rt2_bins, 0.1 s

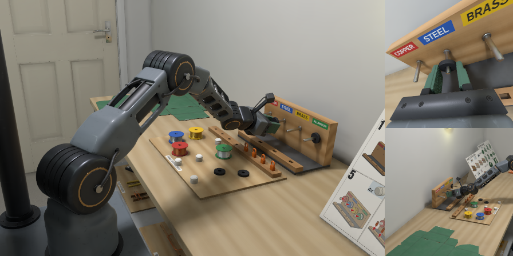R 732 269 883, 94 8 -32, 0 -97 -26, 32. Base. Camera -4 -639 1314, 40 84 -37, 90 -43 2

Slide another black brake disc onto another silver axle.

0 134 128 128 128 128 128 255 128 128 128
